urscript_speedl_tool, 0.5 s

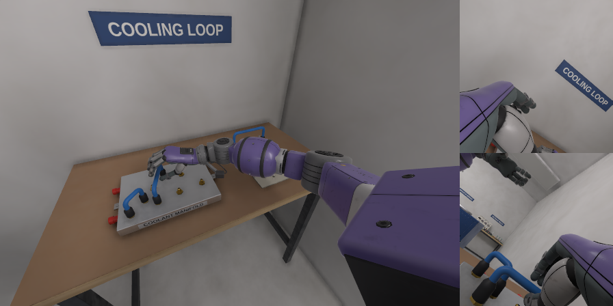R -225 365 392, -74 66 -13, -64 -75 -19, 21, tips 16 29 124, 19 65 126, 5 64 126, -12 63 121. L -308 135 145, 65 25 72, 72 10 -69, 96, tips 15 12 123, 21 -106 124, 4 -106 125, -13 -107 122. Camera 457, 0 58 81, 100 0 0

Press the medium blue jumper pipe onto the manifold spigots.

speedl(in_tool([-0.007, -0.007, -0.072, 0.00, -0.03, 0.02]), a=5) # right
rq_move(183) # right
set_thumb([0.000, -0.005, 0.000]) # right
set_index([0.002, 0.005, -0.001]) # right
set_middle([0.000, 0.007, -0.002]) # right
set_ring([0.000, 0.008, 0.000]) # right
speedl(in_tool([0.000, 0.000, 0.000, 0.00, 0.00, 0.00]), a=5) # left
rq_move(0) # left
set_thumb([0.000, 0.000, 0.000]) # left
set_index([0.000, 0.000, 0.000]) # left
set_middle([0.000, 0.000, 0.000]) # left
set_ring([0.000, 0.000, 0.000]) # left
